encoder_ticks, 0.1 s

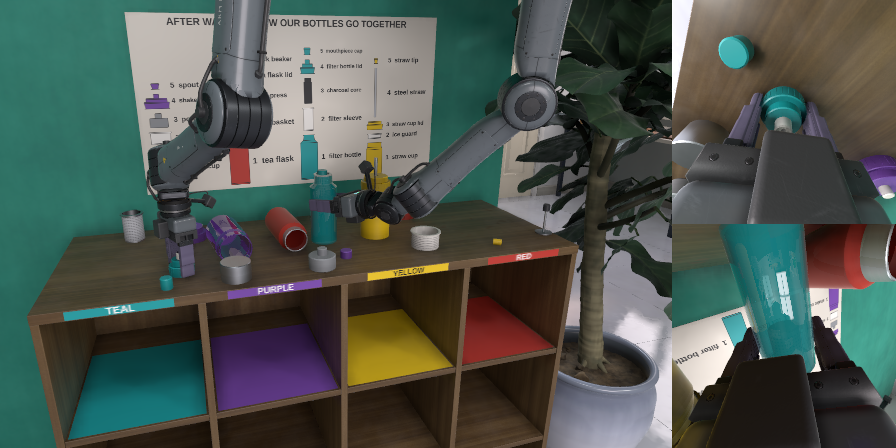R joints 5 8 -63 55 30 23 -153, 435 42 1005, 82 55 -14, -56 83 0, 67. L joints -7 6 22 76 -23 -69 114, 332 400 916, 0 0 -100, 92 40 0, 53. Torso joints 768. Base. Camera -744 362 1354, 91 -27 -32, -29 -96 0
2110,2135,1326,2671,2391,2312,303,67,1963,2111,2298,2910,1791,1259,3341,53,768,0,0,2048

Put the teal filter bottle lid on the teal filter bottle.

2110,2138,1325,2678,2388,2303,304,57,1960,2108,2300,2919,1789,1252,3342,43,768,0,0,2048
